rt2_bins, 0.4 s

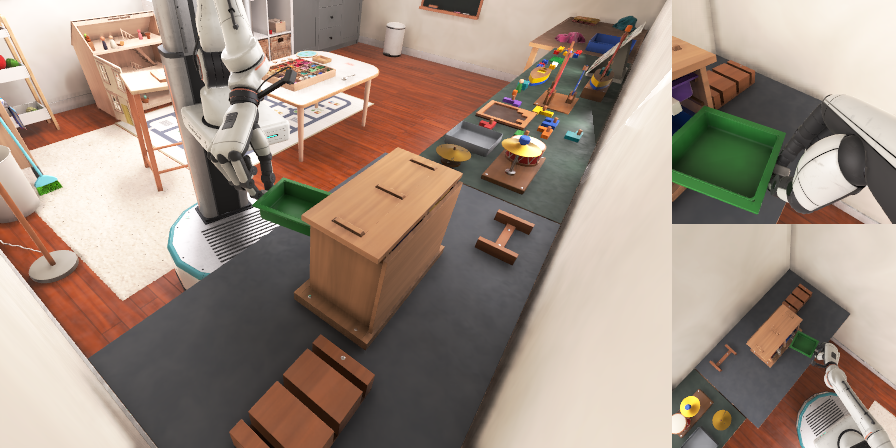R 625 -143 157, 36 18 -92, 45 -89 0, 1, tips 21 50 176, 23 81 178, 9 64 89, -15 61 80, -31 60 72. Base. Camera 1220 -413 632, -58 48 -66, 59 81 6

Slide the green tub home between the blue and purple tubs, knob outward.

0 142 130 128 127 130 115 255 128 128 128 128 128 128 128 128 128 128 128 128 128 128 128 128 128 128
